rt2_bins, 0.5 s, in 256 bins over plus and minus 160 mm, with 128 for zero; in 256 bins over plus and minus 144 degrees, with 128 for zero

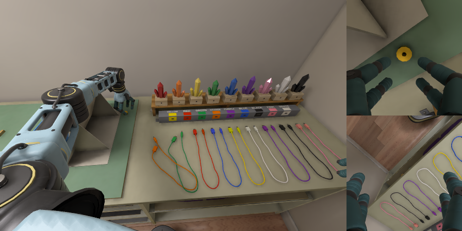R 431 -339 274, 0 0 -100, 24 97 0, 112, tips 19 -66 131, 19 66 131, -19 66 131, -19 -66 131. L 530 549 62, 0 0 -100, 100 -5 -1, 38, tips 19 27 131, 19 -27 131, -19 -27 131, -19 27 131. Base. Head 27 45. Camera 126 37 603, 63 32 -71, 45 -89 0

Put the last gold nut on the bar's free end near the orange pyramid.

0 128 128 128 128 128 128 0 128 128 128 128 128 128 128 128 128 128 128 128 128 128 107 128 128 128 178 128 127 128 128 129 128 128 129 128 128 127 128 128 128 128 128 128
